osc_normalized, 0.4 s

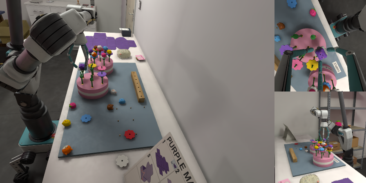R 366 10 170, 0 0 -100, -55 84 0, 56, tips 0 -34 200, 30 17 199, -30 17 200. Base. Camera 505 -844 652, 20 76 -62, 98 -17 11

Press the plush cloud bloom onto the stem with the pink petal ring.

[0.121, -0.089, 0.307, 0.002, 0.001, 0.134, 0.36, 0.000, 0.000, 0.000, 0.000, 0.000, 0.000, 0.000, 0.000, 0.000, 0.000, 0.000, 0.000]
